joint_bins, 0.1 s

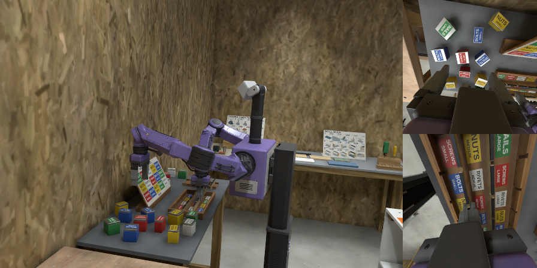R joints 112 2 70 112 -52 -79 27, 308 72 56, 1 -2 -100, 99 12 0, 4. L joints 142 69 49 96 -32 -119 66, 480 412 220, 0 0 -100, 6 -100 0, 94. Torso joints 739. Base. Camera -260 1718 682, 33 -93 -16, -94 -34 5

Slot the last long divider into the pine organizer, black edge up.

127 130 127 129 126 130 127 1 128 128 128 128 128 128 128 255 128 128 128 128
